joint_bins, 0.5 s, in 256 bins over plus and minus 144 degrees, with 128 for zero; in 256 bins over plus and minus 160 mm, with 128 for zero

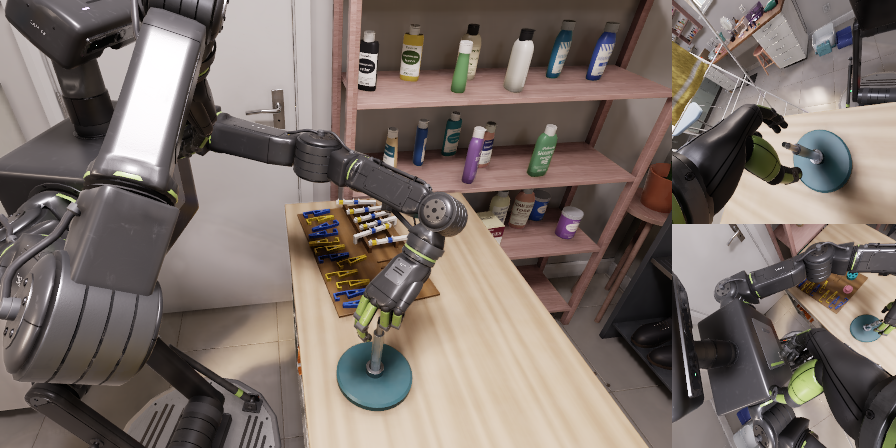R joints 114 38 -55 107 -25 99 -111, 172 -92 528, -82 1 -57, 42 68 -60, 49, tips 15 15 124, 21 79 125, 4 79 125, -12 80 122, -27 82 110. L joints 84 -5 -80 36 115 -93 -91, 512 -71 169, 0 -1 -100, 68 74 -1, 67, tips 15 -6 124, 23 -88 125, 6 -88 125, -10 -41 66, -21 -40 59. Torso joints 463. Base. Camera 487 -596 759, -9 80 -59, 99 13 2

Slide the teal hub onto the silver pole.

128 128 128 128 128 128 128 132 128 128 128 128 128 128 128 128 128 128 128 128 128 128 128 131 141 126 139 132 130 134 179 128 128 128 128 128 128 128 128 128 128 128 128 128 128 128 126 128 128 128
